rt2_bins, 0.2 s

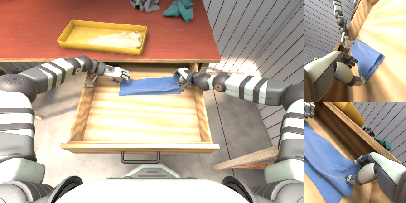R 606 -126 752, 19 30 -94, 94 24 26, 29, tips 13 19 105, 18 60 105, 3 60 105, -11 60 102. L 594 155 757, 18 -28 -94, 3 96 -28, 47, tips 12 -9 105, 18 -69 105, 3 -69 105, -11 -69 102. Base. Head 0 60. Camera 122 0 1367, 50 0 -87, 0 -100 0

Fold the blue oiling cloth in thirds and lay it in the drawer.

0 127 125 138 134 115 130 164 128 128 128 128 128 128 128 128 128 128 128 128 128 130 138 124 125 126 106 128 128 128 128 128 128 128 128 128 128 128 128 128 128 128 128 128
